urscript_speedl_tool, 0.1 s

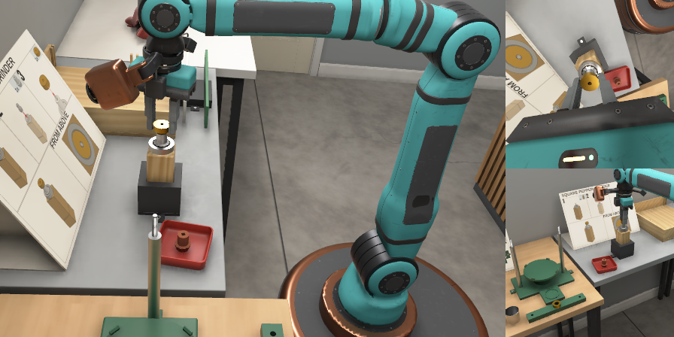R -109 533 862, 0 100 0, 98 0 -20, 31. Camera 724, 7 58 81, 99 -12 0

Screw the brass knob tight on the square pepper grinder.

speedl(in_tool([0.000, 0.000, 0.000, -0.01, 0.03, 2.11]), a=5)
rq_move(255)
